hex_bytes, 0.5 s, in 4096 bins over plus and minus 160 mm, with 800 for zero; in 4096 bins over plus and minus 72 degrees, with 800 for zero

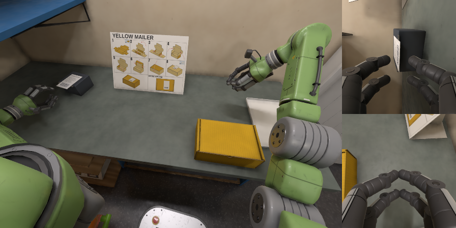R 265 385 491, -53 81 25, 24 -14 96, 0, tips 18 -7 146, 18 6 146, -18 7 146, -18 -6 146. L -604 479 538, 33 17 93, -6 99 -16, 28, tips 19 22 146, 18 -22 146, -18 -22 146, -18 22 147. Base. Head 14 50. Camera 1366, 0 77 64, 100 0 0

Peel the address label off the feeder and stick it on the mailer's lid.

7FB7FB7FF800800800FFF80080080080080080080080080080080080081C7FC9AB800800800C72800800800800800800800800800800800800800800800800800
